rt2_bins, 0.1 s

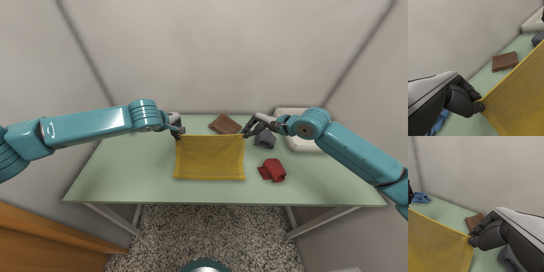R 535 -203 958, 7 53 -85, 100 -2 7, 0, tips 17 43 124, 22 52 126, 6 41 122. L 557 58 953, 5 -11 -99, -98 18 -7, 0, tips 15 -37 125, 21 -49 125, 6 -49 125. Base. Head -5 46. Camera 148 -7 1366, 69 -6 -72, -9 -100 0

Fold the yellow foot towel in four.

0 122 129 134 128 130 128 255 128 128 128 128 128 128 128 128 128 122 128 133 129 130 128 255 128 128 128 128 128 128 128 128 128 128 128 128 128 128
